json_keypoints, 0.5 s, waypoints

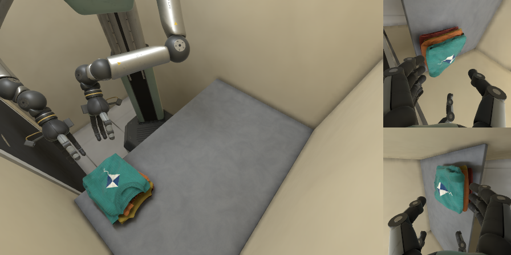R 614 -157 181, 64 42 -64, -46 -46 -76, 88, tips 0 -53 145, 23 52 147, 0 52 147, -23 52 147. L 550 -46 192, 72 12 -68, 52 55 65, 88, tips 0 53 145, 23 -52 147, 0 -52 147, -23 -52 147. Base. Camera 975 227 785, -57 7 -82, 15 99 -2
{"right": {"points": [537.0, -207.0, 257.6, 639.0, -132.0, 221.6, 589.5, -181.9, 139.6], "thumb": [0.0, -53.4, 145.1], "index": [23.0, 52.2, 146.6], "middle": [0.0, 52.3, 147.1], "ring": [-23.0, 52.1, 146.7]}, "left": {"points": [463.2, -61.3, 274.0, 577.8, -16.6, 227.2, 521.3, -76.1, 156.8], "thumb": [0.0, 53.5, 144.8], "index": [23.0, -52.4, 146.8], "middle": [0.0, -52.4, 146.7], "ring": [-23.0, -52.5, 146.8]}, "base": [0.0, 0.0, 0.000]}

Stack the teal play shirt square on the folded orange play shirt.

{"right": {"points": [528.2, -197.9, 296.0, 632.9, -121.8, 270.3, 586.5, -167.2, 181.6], "thumb": [0.0, -54.6, 145.0], "index": [23.0, 53.0, 146.6], "middle": [0.0, 53.1, 147.0], "ring": [-23.0, 52.9, 146.6]}, "left": {"points": [468.9, 6.3, 299.1, 589.6, 38.2, 256.3, 525.8, -10.7, 181.2], "thumb": [0.0, 55.1, 144.7], "index": [23.0, -53.2, 146.8], "middle": [0.0, -53.1, 146.7], "ring": [-23.0, -53.2, 146.7]}, "base": [-0.1, 0.0, 0.000]}
